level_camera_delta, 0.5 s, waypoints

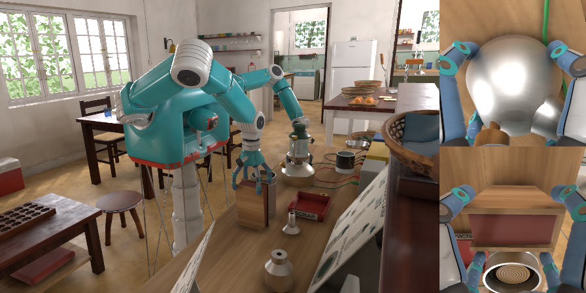R 90 423 937, 0 100 0, -26 0 97, 104, tips 0 -59 123, 59 0 123, 0 59 123, -59 0 123. L 394 572 1504, 0 100 1, 96 0 -27, 95, tips 0 56 124, 53 0 123, 0 -53 123, -54 0 123. Base. Camera 587, -1 29 96, 100 4 0

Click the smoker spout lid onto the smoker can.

R462419472501500500500t500500500i501500500m500500500r500500500 L500423500500526500485t500480499i465500494m500535494r535500495 B501500500
